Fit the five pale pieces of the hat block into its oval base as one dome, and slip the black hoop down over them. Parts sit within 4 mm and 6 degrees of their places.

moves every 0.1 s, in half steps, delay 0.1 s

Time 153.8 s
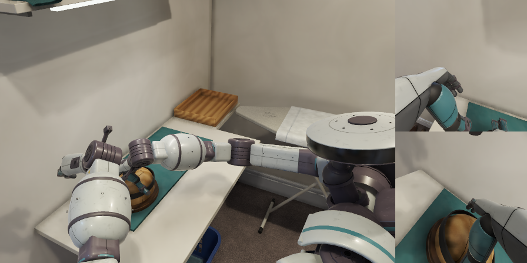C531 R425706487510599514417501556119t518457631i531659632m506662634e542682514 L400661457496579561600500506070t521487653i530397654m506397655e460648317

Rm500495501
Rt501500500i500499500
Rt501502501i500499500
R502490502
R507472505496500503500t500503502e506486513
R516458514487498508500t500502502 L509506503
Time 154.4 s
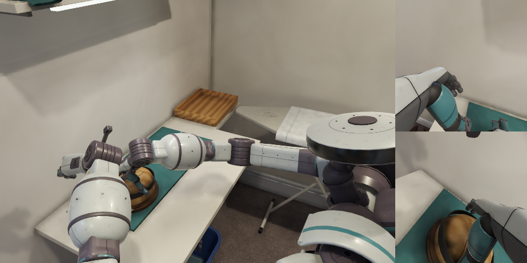C531 R425705487510599513417501556119t521458632i530656634m506657635e542681515 L400661457496579561600500506070t521487653i530397654m506397655e460648317

R533456527478496516500 L524518508
R547464539471494519500 L543536517498500500500
R554476548467494521500 L561552527496500501500
R556490550467494519500 L571562529
R556500550467492519500e598550553 L571566529498500498500e496518513
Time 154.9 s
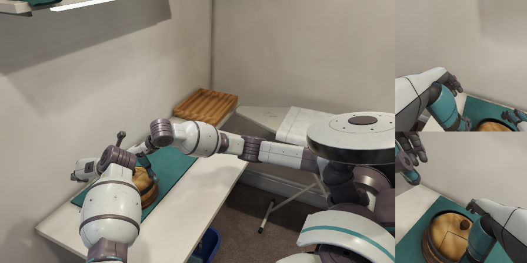C531 R435696495494599491414500552119t521459633i530656634m506657635e556686527 L410670461496580560600500506070t521487653i530397654m506397655e460651318

R556504548467492519500 L571564527496500499500
R558508550464494518500 L571566527
R556514548464494518500 L569568526
R554522548464494518500 L565572526496502499500e496526527
R544528538470494515500 L552568520e497522523
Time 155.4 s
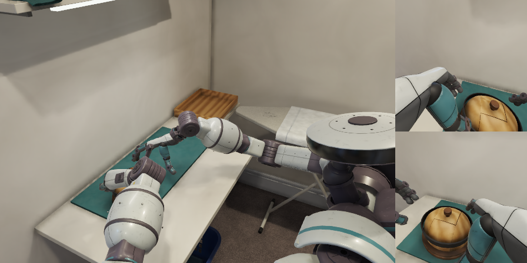C531 R449697506480590461411500546119t521459633i530656634m506657635e582701538 L429688468496581559600500506070t521487653i530397654m506397655e459658322

R528532526479496509500 L532556513e500524512
R512528512489498506500 L515536506e501516506
L504516501
hold
hold
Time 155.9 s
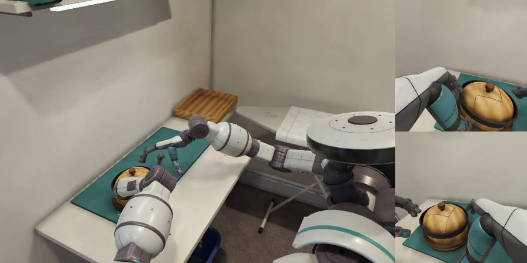C531 R454703510475582449410499544119t521459633i530656634m506657635e596709538 L435698470497582557600500506070t521487653i530397654m505397655e459663325

hold
hold
R497516496 L496516501500498500500
R497532494500500498500 L494530501
R497540496 L496538501
R498534500 L498534500
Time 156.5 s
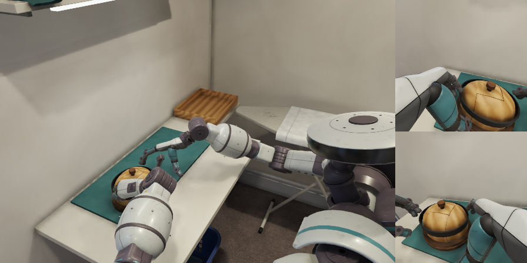C531 R454706509475582449410500544119t521459633i530656634m506657635e596710538 L435701470497582557600500506070t521487653i530397654m506397655e459665326

R502534502 L502536500
R503538504i498499501 L502538502i499501500e500510502
R501542504i497498502 L500540502
R498540502i496497502e510508498 L499540504
R498534500499500496500 L499534504
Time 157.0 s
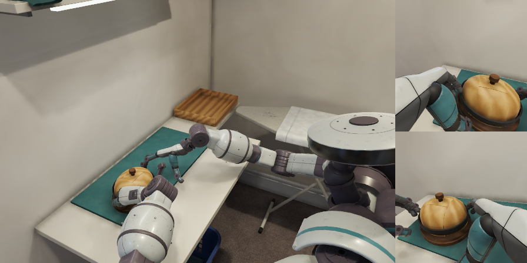C531 R455714510474582449410499544119t521460633i532659633m506657635e599714536 L435709470495582558600501507070t521487653i530396654m505397655e459668325

R500524498i497495503 L501528506
R500516498 L501520506i500502501
Ri498494504
hold
Ri498492505 Li500504501
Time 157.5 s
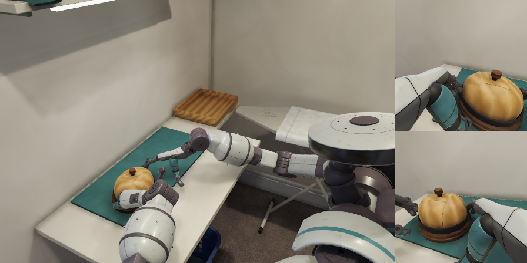C531 R455718509473582450410498544119t521460633i530659632m506657635e600715536 L435712470494581558600502507071t521487653i530395655m506397655e460670325

R498508502 L499514506i500504500
R499492508i498491505 L498496500
R502470516i499491505 L498474488
R515442530i499493504 L501442465e504466461
R527420542i501500500 L507420440i500499500e509454442
R534412549i501505498 L511416425i500498500e515454431
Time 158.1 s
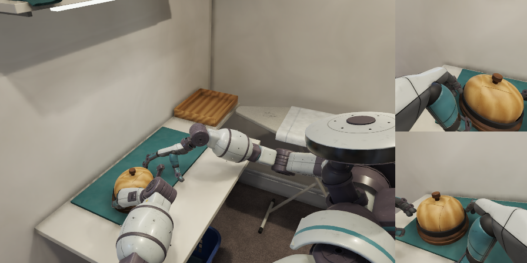C531 R456712513475583449410500544119t521460633i528650637m506657635e600712538 L435707467496582558600500507069t521487653i530399655m506397655e460667322

R532422550i501506497 L509424426e519460428
R523440543 L505442443e517470443
R515462532 L502462461e512478464
R509480517 L501480482
hold
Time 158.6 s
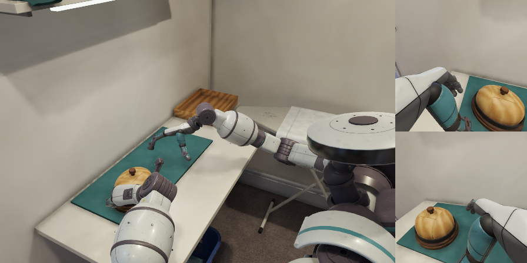C531 R463693525475583449410500544119t521459633i529656635m506657635e603702545 L437689450496582558600500506070t521487653i530398655m505397655e464658306

hold
R498500500
hold
hold
hold
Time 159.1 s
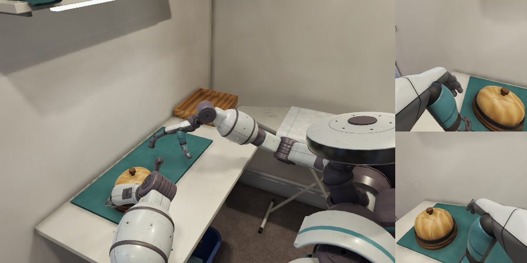C531 R463693525476583449410500544119t521459633i529656635m506657635e603702545 L437688450497582557600500506070t521487653i530398655m506397655e464657305

hold
hold
hold
hold
hold
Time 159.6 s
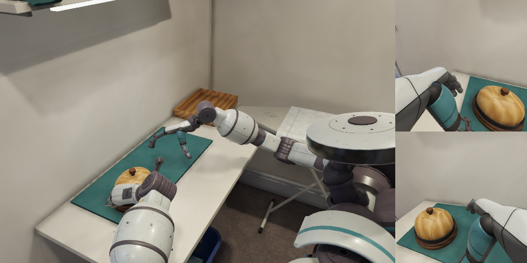C531 R463693525476583449410500544119t521459633i529656635m506657635e603702545 L437688450497582557600500506070t521487653i530398655m506397655e464657305

done
